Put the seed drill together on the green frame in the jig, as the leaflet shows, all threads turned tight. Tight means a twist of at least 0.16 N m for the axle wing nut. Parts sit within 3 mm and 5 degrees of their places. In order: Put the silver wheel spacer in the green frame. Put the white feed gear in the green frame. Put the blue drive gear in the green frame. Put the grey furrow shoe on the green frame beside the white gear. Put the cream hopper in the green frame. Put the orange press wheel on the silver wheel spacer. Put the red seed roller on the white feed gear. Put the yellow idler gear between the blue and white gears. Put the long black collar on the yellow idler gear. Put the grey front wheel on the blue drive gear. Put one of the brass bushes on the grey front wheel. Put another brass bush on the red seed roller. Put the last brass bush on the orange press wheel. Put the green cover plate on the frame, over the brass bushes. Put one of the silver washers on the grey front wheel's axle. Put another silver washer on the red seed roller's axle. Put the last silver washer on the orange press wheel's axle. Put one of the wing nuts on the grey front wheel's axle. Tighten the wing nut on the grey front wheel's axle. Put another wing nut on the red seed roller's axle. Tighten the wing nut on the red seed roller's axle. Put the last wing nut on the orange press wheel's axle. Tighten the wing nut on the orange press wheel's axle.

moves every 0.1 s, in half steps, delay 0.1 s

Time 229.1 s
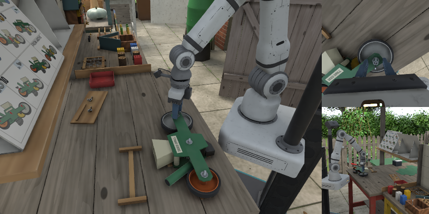C536 R517623415499600501535499594042e583499430

R500498500499496496500
hold
hold
hold
R486500513500492500500
R473498528500484500500
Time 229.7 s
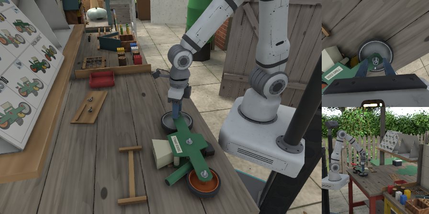C536 R517622415501600500533499595042e582499430

R477498537500482500500
R490498539500482500500
R503500536500482500500
R513500534500484500500
R539500521500484500500
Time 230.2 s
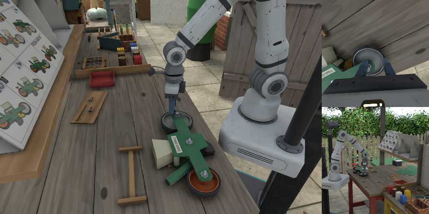C536 R513622424501600500517500598043e580500433

R561500500500482500500
R551500479502482500500
R524500466502482500500
R498500462500482500500
R486502462500482500500
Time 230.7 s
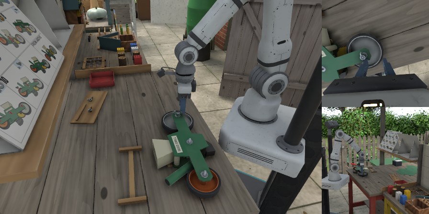C536 R523622423501600501502499600041e587498433

R457500472500482500500
R432500488500482498500
R438500509498482500500
R464502526498482500500
R487500535500482502500
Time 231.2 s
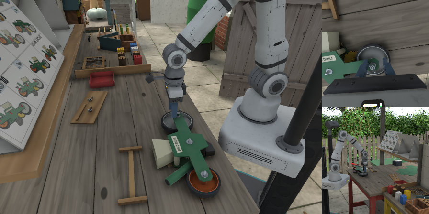C536 R512623418501600500485500599042e578500431

R498500539500484500500
R528500535500484500500
R556500523500482500500
R555500499502482500500
R534500479502482500500
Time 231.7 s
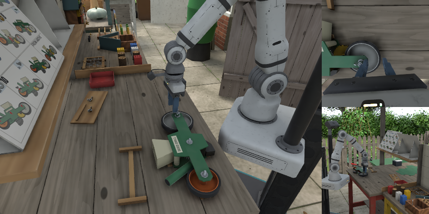C536 R516623426501600500469501595042e582499433

R513500465500482500500
R502500459500482500500
R473500457500482500500
R443500461500482500500
R440502486498482500500
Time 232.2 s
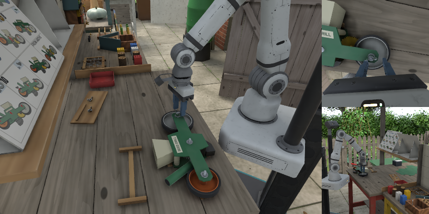C536 R518623418501600501454500589042e583499431

R457502511498484500500
R473498528500484500500
R483498536500482500500
R513500542500482500500
R543500542500482500500
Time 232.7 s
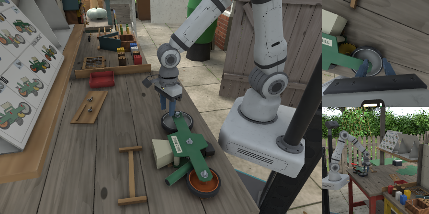C536 R508623420501600500440500580042e575501431

R551500520500482500500
R539500492500482500500
R527502472502482500500
R517502462502482500500
R489500449500484500500
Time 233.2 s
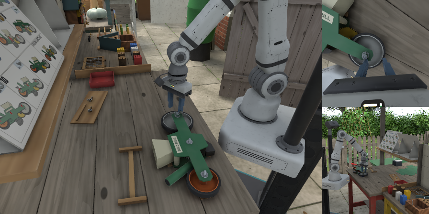C536 R517623423501600500428500569042e582499433

R462500443500484500500
R450500463500482500500
R456500495498482500500
R465500517498482500500
R473500526500482500500
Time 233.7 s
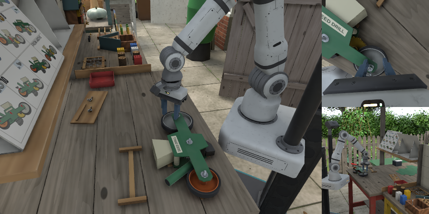C536 R510623414501600501418500557043e576501429

R497500544500482500500
R524498556500484500500
R538498537500484500500
R538500506500482500500
R536502484500482500500
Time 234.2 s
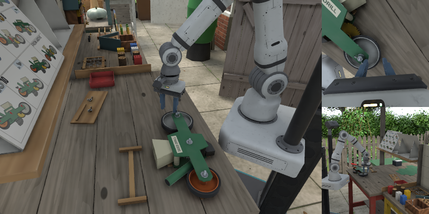C536 R510623424501600500410501543042e577500432

R531502473500484500500
R512500461502490500500
R497500454502492500500
R498500470500484500500
R509500492498472500500
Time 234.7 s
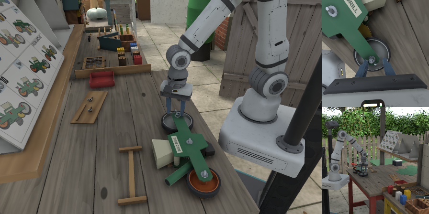C536 R515623416501600501405500531042e580500430

R511500504498464500500
R508502500500464500500
R504502499500478498500
R502500500
R500500500500500500500
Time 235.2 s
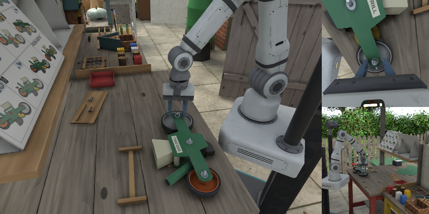C536 R517624415501600500400501505042e581499430

hold
hold
R500500502500500500460
R500500502500500500460
R500498500500500500460
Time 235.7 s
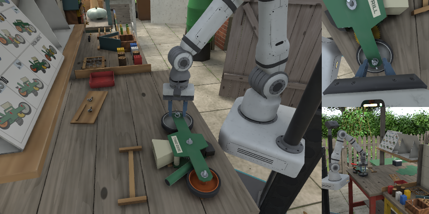C536 R517624415501600500400501505042e581499430

R500498500500500500465
hold
hold
hold
hold
